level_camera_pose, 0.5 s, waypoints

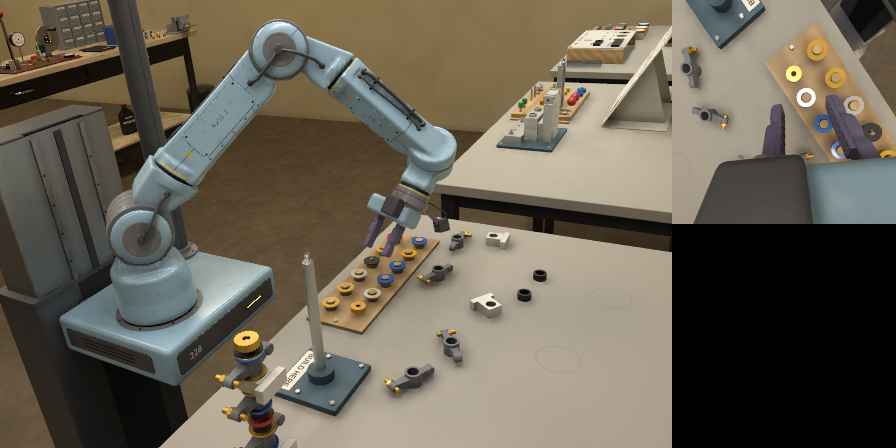R 46 541 1010, -50 79 -35, -59 -1 81, 42. Base. Camera 666, -4 43 90, 100 9 0
R511635502450579465441499581042 B500500500

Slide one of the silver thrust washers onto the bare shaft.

R512652505437574477465499594042
